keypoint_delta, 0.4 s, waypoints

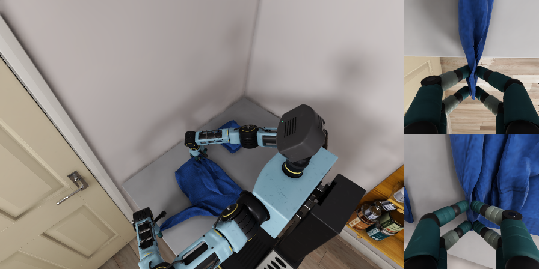R -29 1107 775, 20 96 21, -68 29 -67, 0, tips 18 -10 129, 19 5 127, -19 8 129, -19 -8 128. L -246 1093 312, 0 100 0, 69 1 -72, 1, tips 18 11 129, 19 -7 128, -19 -8 129, -19 8 129. Base. Camera 1146, -1 76 65, 100 2 0

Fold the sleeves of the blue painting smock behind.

R500504486488498516487498517t500516492i500478487m500474484r500525485 L501500500495500503501500497t501482491i500525485m500525484r500475484 B499500500
